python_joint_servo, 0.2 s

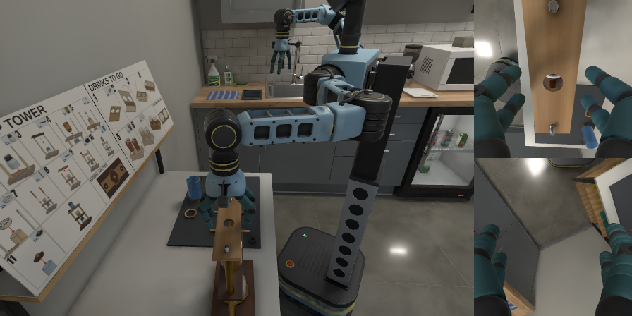R joints 149 43 -121 113 -48 89 147, 378 -160 478, 0 0 -100, 0 100 0, 112, tips 19 -66 131, 19 66 131, -19 66 131, -19 -66 131. L joints 86 132 -85 90 -88 92 -10, 118 685 313, -1 1 -100, 85 53 0, 68, tips 19 42 131, 19 -42 131, -19 -42 131, -19 42 131. Torso joints 782. Base. Camera -142 1022 719, 49 -71 -50, -84 -55 -3
right.servo_j([2.596, 0.755, -2.112, 1.967, -0.841, 1.547, 2.569])
right.gripper.move(0.112)
right.move_thumb(0.019, -0.066, 0.131)
right.move_index(0.019, 0.066, 0.131)
right.move_middle(-0.019, 0.066, 0.131)
right.move_ring(-0.019, -0.066, 0.131)
left.servo_j([1.504, 2.297, -1.488, 1.569, -1.536, 1.603, -0.171])
left.gripper.move(0.068)
left.move_thumb(0.019, 0.042, 0.131)
left.move_index(0.019, -0.042, 0.131)
left.move_middle(-0.019, -0.042, 0.131)
left.move_ring(-0.019, 0.042, 0.131)
torso.move(0.782)
base.move(0.000, 0.000, 0.000)

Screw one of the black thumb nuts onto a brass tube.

left.servo_j([1.496, 2.294, -1.466, 1.565, -1.530, 1.620, -0.172])
left.move_thumb(0.019, 0.043, 0.131)
left.move_index(0.019, -0.043, 0.131)
left.move_middle(-0.019, -0.043, 0.131)
